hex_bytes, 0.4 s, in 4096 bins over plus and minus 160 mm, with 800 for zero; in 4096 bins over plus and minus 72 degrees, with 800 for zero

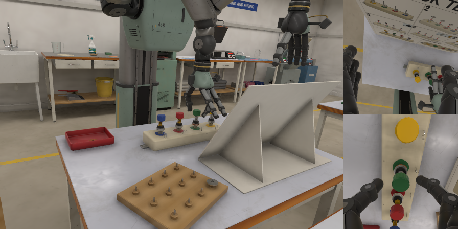R 112 247 849, 0 100 0, 66 0 -75, 52, tips 0 -37 144, 23 104 128, 0 32 148, -23 104 128. L 380 45 799, 0 100 0, -76 0 -65, 126, tips 0 76 145, 23 -74 147, 0 -74 147, -23 -74 147. Base. Camera 357, 2 30 95, 100 -7 0

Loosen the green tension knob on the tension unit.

8018057FE800800800A7980084880D8008008008007E77FF800800800800800800800800800000800800800800800800800800800800800800800800800
